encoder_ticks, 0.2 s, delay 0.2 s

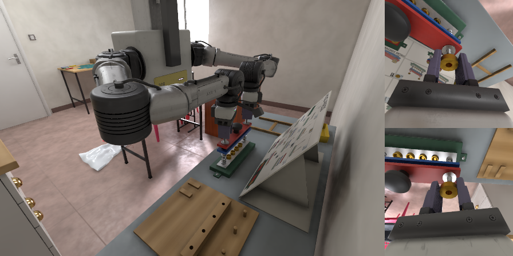R joints 85 34 -90 121 85 -89 -109, 417 -94 162, 0 0 -100, 27 -96 0, 29. L joints 78 33 -82 121 82 -96 115, 414 89 162, 0 0 -100, -47 88 0, 29. Torso joints 310. Base. Camera 676 -587 472, -56 68 -47, 78 62 -4
3017,2434,1022,3422,3014,1031,807,29,2933,2421,1117,3424,2977,951,3353,29,310,0,0,2048

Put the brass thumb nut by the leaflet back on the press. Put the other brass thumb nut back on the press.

3012,2434,1019,3421,3009,1033,807,0,2929,2423,1115,3423,2973,954,3349,0,310,0,0,2048
